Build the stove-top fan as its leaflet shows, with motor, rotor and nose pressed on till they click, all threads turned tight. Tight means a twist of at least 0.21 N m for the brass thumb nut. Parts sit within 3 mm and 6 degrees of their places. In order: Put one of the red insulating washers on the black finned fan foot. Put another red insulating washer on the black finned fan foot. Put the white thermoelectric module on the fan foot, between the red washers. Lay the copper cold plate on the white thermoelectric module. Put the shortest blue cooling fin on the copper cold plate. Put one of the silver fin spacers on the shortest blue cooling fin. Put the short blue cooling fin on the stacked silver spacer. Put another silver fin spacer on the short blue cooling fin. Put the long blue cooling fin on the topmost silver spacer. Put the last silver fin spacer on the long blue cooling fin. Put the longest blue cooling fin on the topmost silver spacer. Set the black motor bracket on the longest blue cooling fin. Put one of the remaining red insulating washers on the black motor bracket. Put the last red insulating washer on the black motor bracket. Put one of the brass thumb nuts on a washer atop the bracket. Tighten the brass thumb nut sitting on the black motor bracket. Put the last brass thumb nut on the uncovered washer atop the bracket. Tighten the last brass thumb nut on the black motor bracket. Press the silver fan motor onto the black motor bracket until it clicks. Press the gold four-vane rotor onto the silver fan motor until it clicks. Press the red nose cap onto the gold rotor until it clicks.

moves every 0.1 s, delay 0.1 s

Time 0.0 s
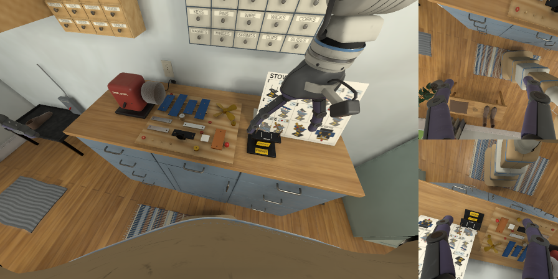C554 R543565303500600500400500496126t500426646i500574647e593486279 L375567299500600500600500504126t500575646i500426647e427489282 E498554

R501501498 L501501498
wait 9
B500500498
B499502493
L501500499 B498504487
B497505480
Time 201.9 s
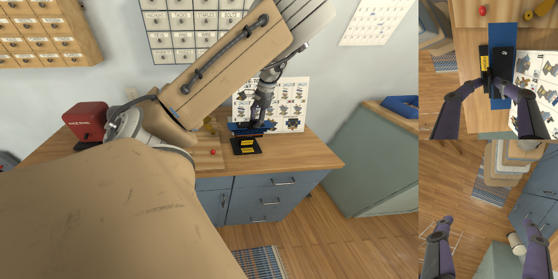C542 R582569217500600500457500590126t500426646i500574647e587498163 L547589371497600504489495599015t500516646i500484646e527504318 E565542

L499494499
L498497499
hold
hold
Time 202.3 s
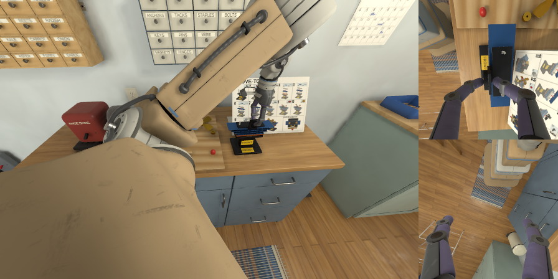C542 R582569217500600500457500590126t500426646i500574647e587498163 L547587371497600505489495599015t500516646i500484646e526503317 E565542

hold
Lt500503501i500497501
Lt500517505i500483505
Lt500536506i500463505
Lt500545501i500451500
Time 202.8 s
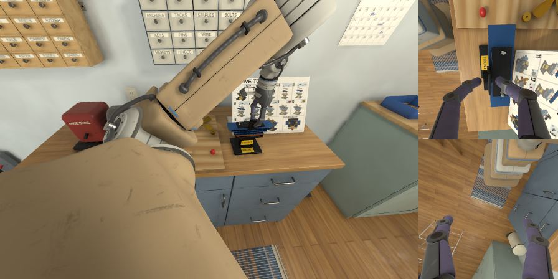C542 R582569217500600500457500590126t500426646i500574647e587498163 L547587372497600504489495599025t500522648i500480648e526503318 E565542

Lt500539496i500458496
Lt500525494i500475494
hold
hold
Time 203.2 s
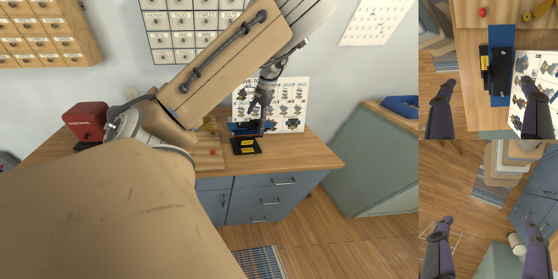C542 R582569217500600500457500590126t500426646i500574647e587498163 L547587372497600504489495599126t500573647i500429648e526503318 E565542

hold
Lt500499500i500499500
L494499498498500500500t500487500i500512500
L485496498495498500500i500513500
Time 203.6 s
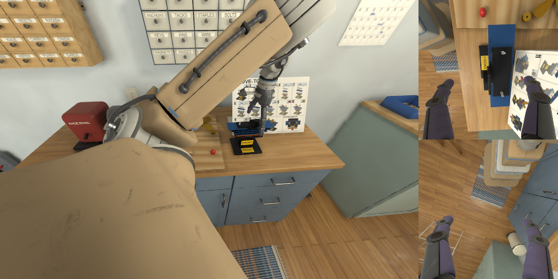C542 R582569217500600500457500590126t500426646i500574647e587498163 L547587371497600504489496599126t500574646i500427646e526503318 E565542

L470497497493497502500t500489500i500511500
L452503494492498504500t500493500i500511500
L441509492492500504500t500494500i500512500
L435513492493500505500t500495500i500512500
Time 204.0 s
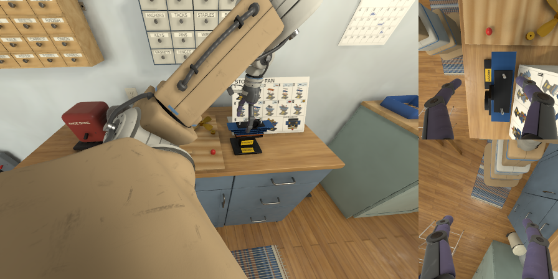C542 R582569217500600500457500590126t500426646i500574647e587498163 L531586370493600494486505599099t500559646i500443647e523501321 E565542

L432515491493500505500t500494500i500511499
L434515491494500505500t500493500i500512493
L433515490495499505500t500492500i500512489e496507516
L434515490496498505500t500492499i500512486
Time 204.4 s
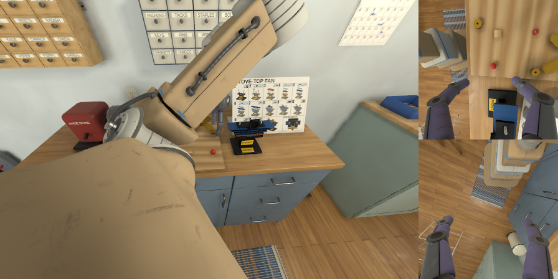C542 R582569217500600500457500590126t500426646i500574647e587498163 L503592366488598484486514598075t500551646i500460643e522504325 E565542

L433515489496497505500t500492496i500511490
L433514489497496504500t500492492i500510494
L432514488498495504500t500491490i500508498
L433514488500495504500t500488488
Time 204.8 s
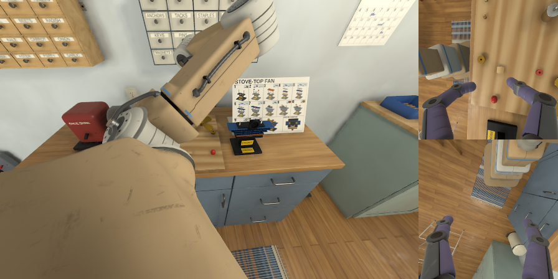C542 R582569217500600500457500590126t500426646i500574647e587498163 L474598362484596479479518596050t500540640i500473631e518509335 E565542

L432514487501494504500t500490491
L434513486501493503500t500492495
L434513485502492502500t500495498
L432513485504490502500t500495500e449506527
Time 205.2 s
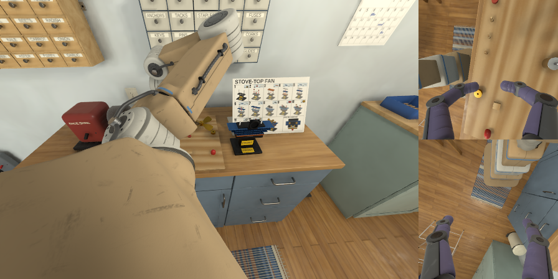C542 R582569217500600500457500590126t500426646i500574647e587498163 L445604356483596477469517594034t500528630i500477630e506515350 E565542

L433513484505489502500t500502501i500504499e443505522
L434513483505489502500t500498500i500500501e440510518
L437515484506489503500i500499500e442515513
L441519485506489504500
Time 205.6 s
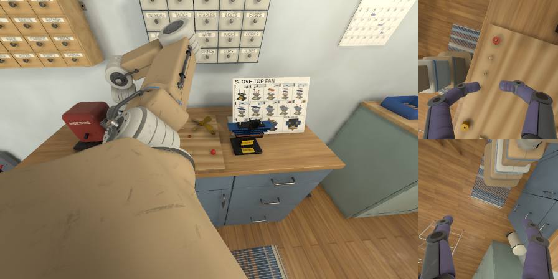C542 R582569217500600500457500591126t500426646i500574647e588498163 L417610349485597480454510588031t500526630i500478631e480520361 E565542

L454521487505490505500i500499500
L472519491504494506500
L487514495503497505500
hold
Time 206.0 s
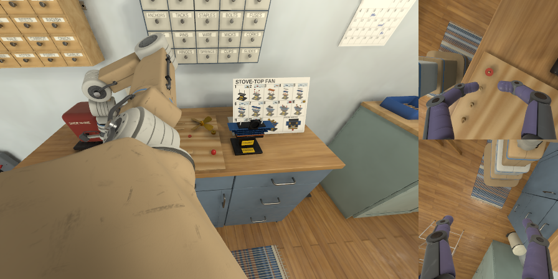C542 R582569217500600500457500590126t500426646i500574647e588498163 L400618345481597484443502582030t500524630i500477631e462527363 E565542

L499502499
L499501500500500501500
hold
hold
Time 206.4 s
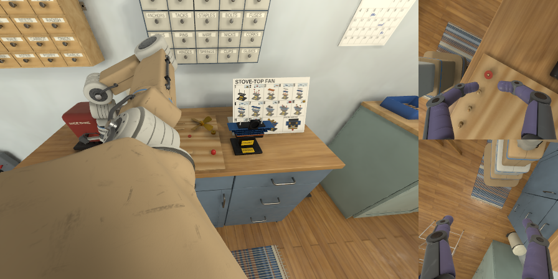C542 R582569217500600500457500591126t500426646i500574647e588498163 L399619345479597484442501582030t500524630i500477631e462528363 E565542

hold
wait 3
L501501499
hold
hold
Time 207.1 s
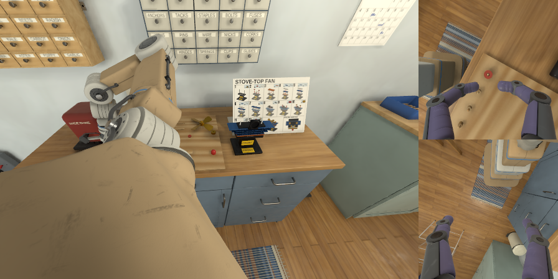C542 R582569217500600500457500590126t500426646i500574647e588498163 L400619345479597485442501582030t500524630i500477631e462528363 E565542

L499500498
L498502498
L496509496
L493517494501500500500
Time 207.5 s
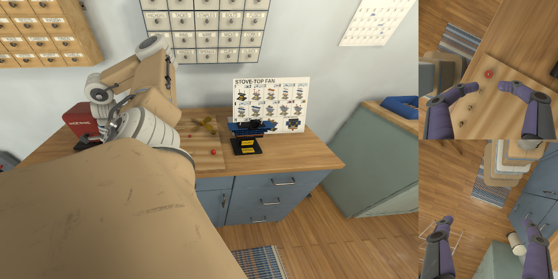C542 R582569217500600500457500590126t500426646i500574647e588498163 L399619345479597485442500582030t500524630i500477631e462528363 E565542

L493520494
L496519496
L498515497
L499510498
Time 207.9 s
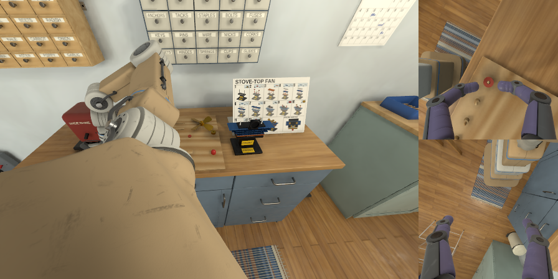C542 R582569217500600500457500590126t500426646i500574647e588498163 L397627343479597485442500582030t500524630i500477631e457531363 E565542

L499506498
hold
hold
L500500499
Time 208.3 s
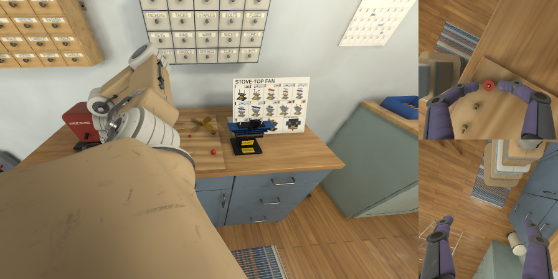C542 R582569217500600500457500591126t500426646i500574647e588498163 L397629343479597485442500582030t500524630i500477631e456532363 E565542

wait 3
Lt500495500i500505500
hold
Li500505500
Lt500498500i500505500
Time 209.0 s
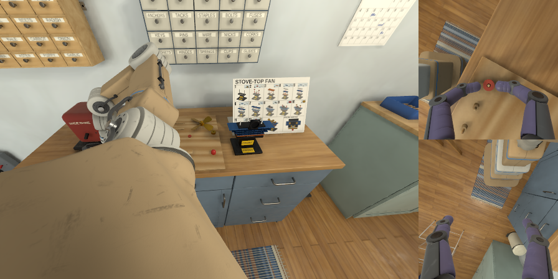C542 R582569217500600500457500590126t500426646i500574647e588498163 L397629343479597485442500582022t500519630i500481631e456532363 E565542

Lt500498500i500505500
Lt500497500i500505500
Lt500497500i500505500
Lt500501500i500501500
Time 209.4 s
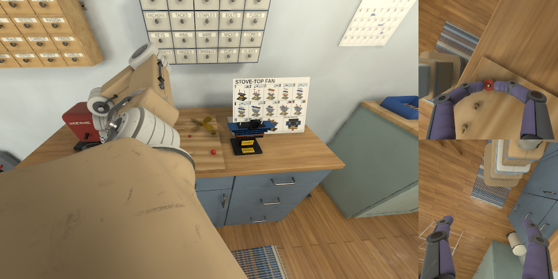C542 R582569217500600500457500590126t500426646i500574647e588498163 L397629343479597485442500582015t500517630i500485631e456532363 E565542

Lt500500499i500503498
Lt500498498i500505497
hold
Lt500496499
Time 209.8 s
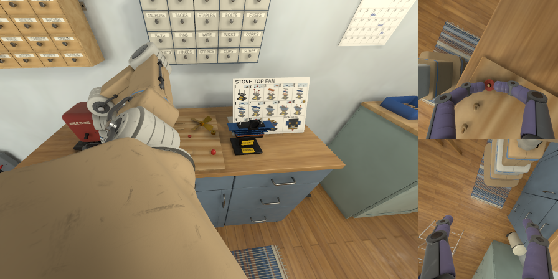C542 R582569217500600500457500590126t500426646i500574647e588498163 L397629343479597485442500582013t500517629i500487630e456532363 E565542

L500500499i500505498
L499498499
L499494499
L500490499
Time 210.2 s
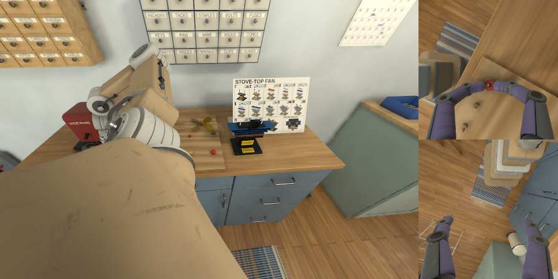C542 R582569217500600500457500590126t500426646i500574647e588498163 L397628343479597485442500582013t500516630i500487630e456532363 E565542

L504483500499506501500
L511476501496514502500
L524469505492523503500
L538466509489530503500
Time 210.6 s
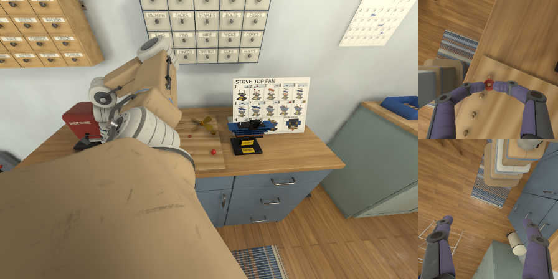C542 R582569217500600500457500590126t500426646i500574647e588498163 L401619344474595485455502589013t500516630i500487630e463528363 E565542

L549466511486534501500
L555468513483535499500
L557471513482535498500
L558474514482533497500
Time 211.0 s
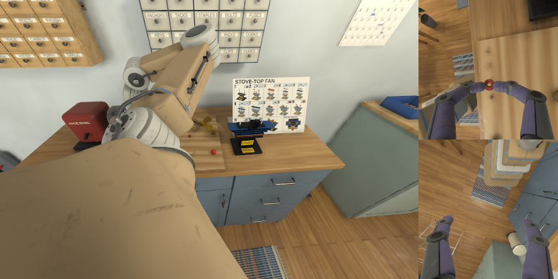C542 R582569217500600500457500591126t500426646i500574647e587498163 L421604349464591481504522597013t500516630i500487630e494521358 E565542

L561475515481533496500
L562476514482532495500e544486457
L561477514483531493500
L561478514484530492500
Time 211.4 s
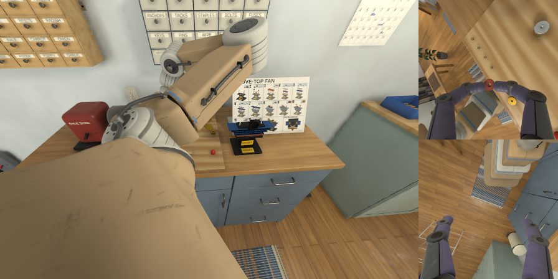C542 R582569217500600500457500590126t500426646i500574647e587498163 L448593356458588477550544575012t500516630i500487630e519518341 E565542

L562480515485530491500
L562482514486529490500
L563483514488528488500
L563485514491527487500
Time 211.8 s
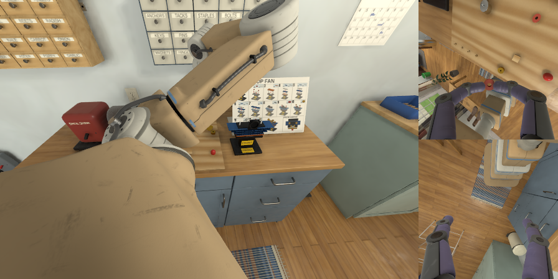C542 R582569217500600500457500590126t500426646i500574647e587498164 L475585363458588476581548534012t500516630i500487630e526511328 E565542

L563487513494527486500
L563489513496526485500e482476497
L565491513498526483500e480477500
L564494512502524482500e487485500
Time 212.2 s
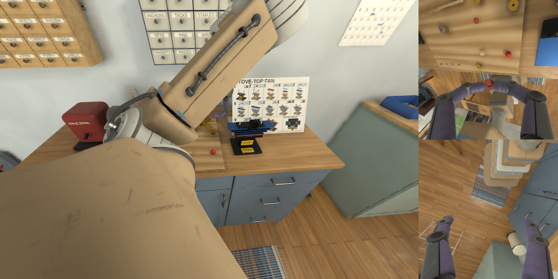C542 R582569217500600500457500590126t500426646i500574647e587498163 L500580368466592482594534499012t500516630i500487630e522502324 E565542

L566497511505524481500
L566500511508522480500
L566503511511522479500
L564507510514521479500
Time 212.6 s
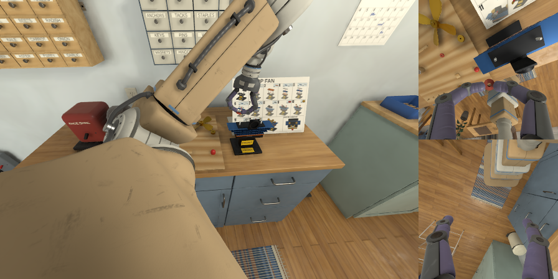C542 R582569217500600500457500590126t500426646i500574647e587498163 L529579374487599497593511466012t500517630i500487630e521500322 E565542

L556512508515519482500
L542517506514516487500
L526518504510512491500t500496498
L511514502506506495500
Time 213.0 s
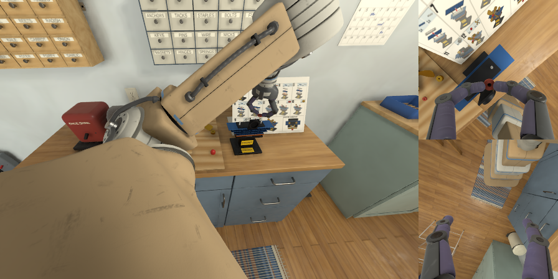C542 R582569217500600500457500590126t500426646i500574647e587498164 L555585378513598517579500439013t500517630i500487630e529505315 E565542

L502509501
Lt500497498i500504499
Li500503499
hold
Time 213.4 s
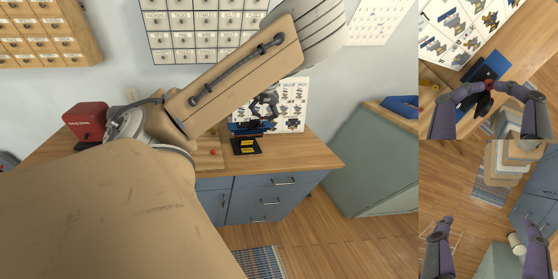C542 R581569217500600500457500590126t500426646i500574647e587498163 L556588379516597520578500437012t500516630i500487631e531508313 E565542

Lt500498499
hold
L499501499
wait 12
L499501500
L500502501
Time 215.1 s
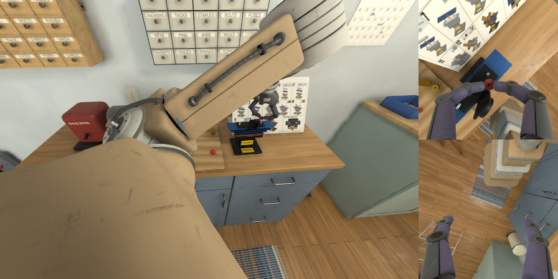C542 R582569217500600500457500590126t500426646i500574647e587498163 L556588379517596520578500437013t500516630i500487631e531508313 E565542

L501504502
L501505503
L501504503
L501504503
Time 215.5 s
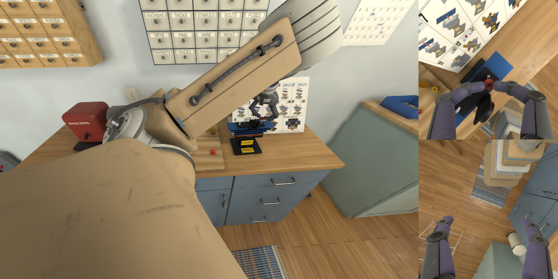C542 R582569217500600500457500590126t500426646i500574647e587498163 L557589380516597520578500437013t500516630i500487631e531509314 E565542

L501504503
L501504502
L501505501
L500506500
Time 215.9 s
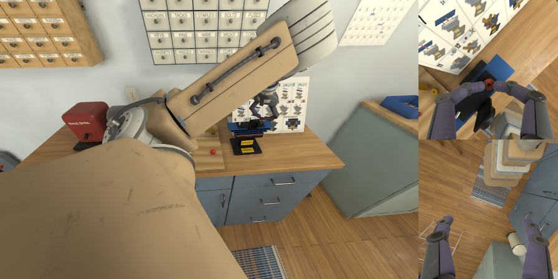C542 R582569217500600500457500590126t500426646i500574647e587498163 L558591382516597520578500437013t500516630i500487631e531510316 E565542

L499506499
L498506499
L498506499
L499506499499500500500
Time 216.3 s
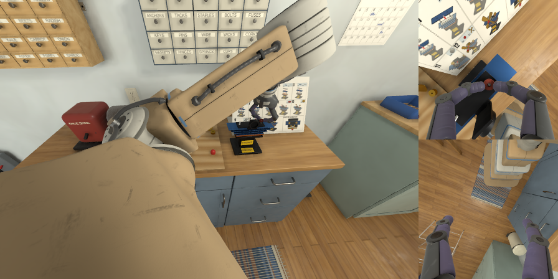C542 R582569217500600500457500590126t500426646i500574647e587498163 L558593382516597520578500437013t500516630i500487631e532512316 E565542

L499506499
L499506499e499500503
L499506499e499500502
L499506498e500501501
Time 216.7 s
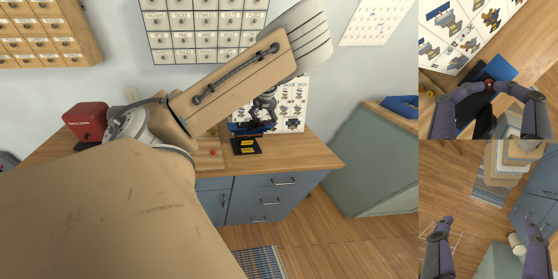C542 R582569217500600500457500590126t500426646i500574647e587498163 L558596382516597519578499437013t500516630i500487631e532513317 E565542

L499505499
L499500499
hold
hold
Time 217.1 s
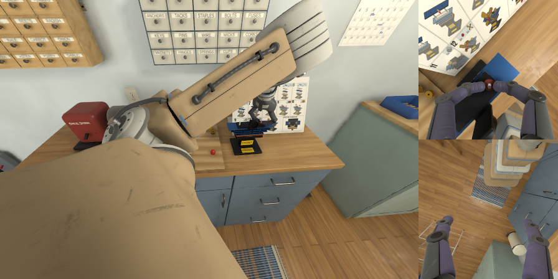C542 R582569217500600500457500590126t500426646i500574647e587498164 L558597382516597519578500437013t500516630i500487631e532513318 E565542

hold
hold
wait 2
L499500499t500499500i500502500
L499499499t500501500i500499500
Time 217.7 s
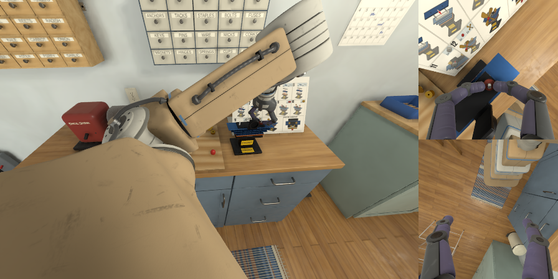C542 R582569217500600500457500590126t500426646i500574647e587498163 L558597382516597519578499437013t500516630i500487631e532513318 E565542

L499498499t500503500i500497500
L499494499t500505500i500495500
L497489499t500506500i500491500
L489482502499500498500i500492500
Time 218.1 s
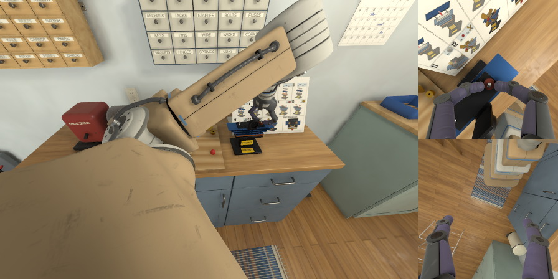C542 R582569217500600500457500590126t500426646i500574647e587498163 L558595382516597519578499437018t500519630i500485631e532512317 E565542

L478480507498499495500
L460493515496496492500
L444509521496495490500
L437519522496494491500
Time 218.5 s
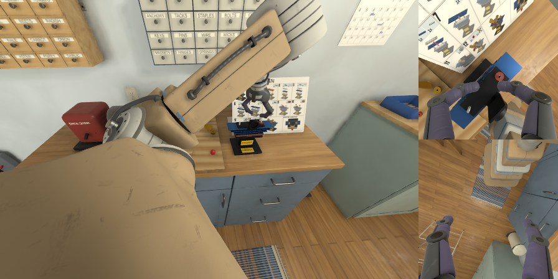C542 R581569217500600500457500590126t500426646i500574647e587498164 L549589386522596517579492439030t500523630i500477631e527507322 E565542

L438523519497494493500
L437525515498495496500e471506537
L436524512499495498500
L437523507500495501500
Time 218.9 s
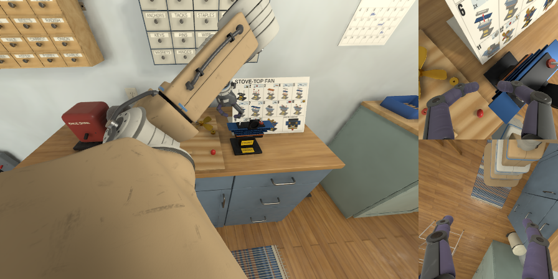C542 R582569217500600500457500590126t500426646i500574647e587498163 L526597393531594515582481446030t500524630i500477631e515508338 E565542

L436523504500495504500
L436522500501496507500
L438522497502496509500
L440524495503496510500e489514513
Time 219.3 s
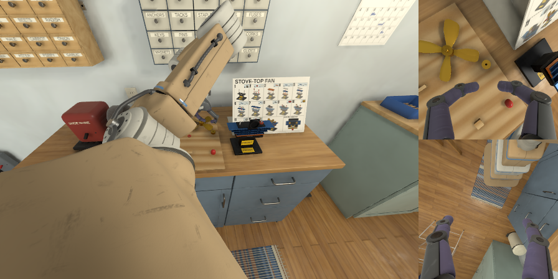C542 R582569217500600500457500590126t500426646i500574647e587498163 L495607397527595517586484452030t500523630i500477631e505514350 E565542

L446524495504496510500
L463522497503497507500
L480518499502497505500
L493510500
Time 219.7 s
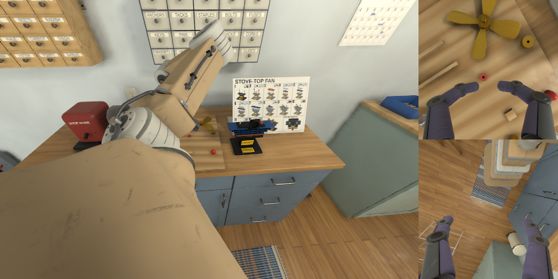C542 R582569217500600500457500590126t500426646i500574647e587498163 L473618396514596523590498456030t500523630i500477631e500521356 E565542

hold
hold
L499500498
hold
hold
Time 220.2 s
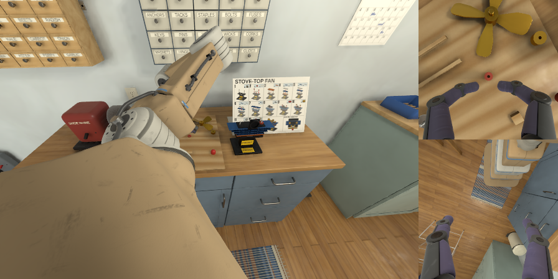C542 R582569217500600500457500590126t500426646i500574647e587498163 L471620396511597524591500458030t500523630i500477631e500523356 E565542

hold
L501510501
L503519503
L502521503
L501519502
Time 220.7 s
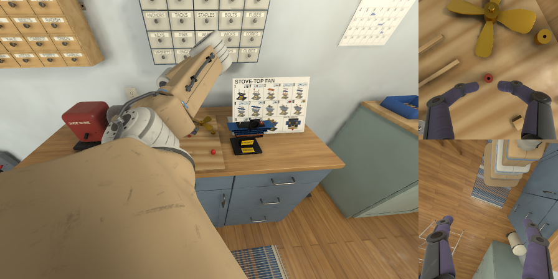C542 R582569217500600500457500590126t500426646i500574647e587498163 L471624397511597523591500458030t500523630i500477631e500526357 E565542

L500514500
L500509500
L500505499
hold
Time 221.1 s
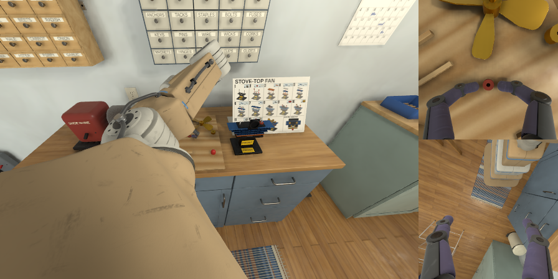C542 R582569217500600500457500590126t500426646i500574647e587498163 L472631398511597523591500458030t500523630i500477631e499531358 E565542

hold
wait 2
Lt500494500i500505500
hold
hold
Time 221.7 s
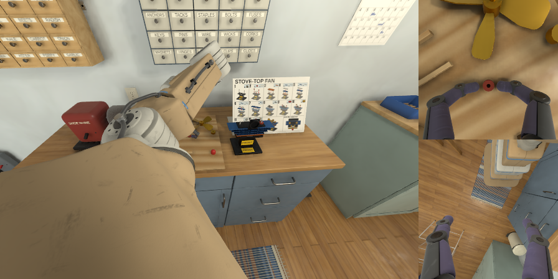C542 R582569217500600500457500590126t500426646i500574647e587498163 L472631398511597524591500458028t500522630i500477630e500531359 E565542

Lt500498500i500505500
Lt500498500
Lt500503500i500504500
Li500504500
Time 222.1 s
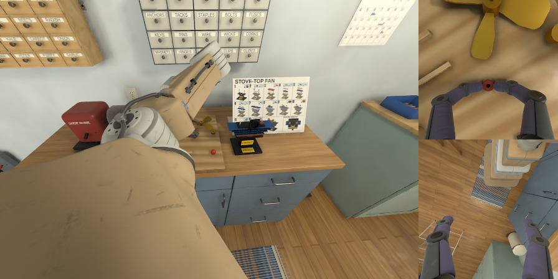C542 R582569217500600500457500590126t500426646i500574647e587498163 L472631398511597523591500458017t500517630i500484630e500531359 E565542

Li500504500
Li500504501
Li500504501
Li500505501
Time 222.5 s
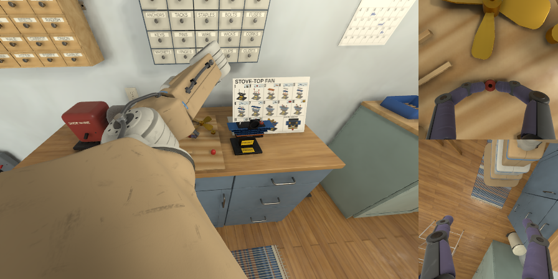C542 R582569217500600500457500590126t500426646i500574647e587498163 L472631398511597523591500458016t500520629i500487630e500531359 E565542

Li500505500
Lt500497500i500502499
Lt500494499i500504497
hold
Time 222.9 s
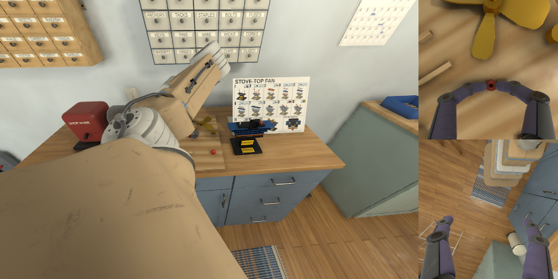C542 R582569217500600500457500590126t500426646i500574647e587498163 L472631398511597523591500458014t500520630i500490631e500531359 E565542

Li500506497
L499500499
L499498499
L499495499
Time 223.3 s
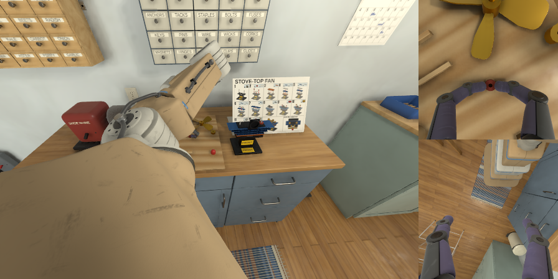C542 R582569217500600500457500590126t500426646i500574647e587498163 L472630398511597523591500458013t500518630i500489631e499531359 E565542

L499491499
L502484497502501500500t500497498i500504498
L507477493504505500500
L519473486504509500500e518476484
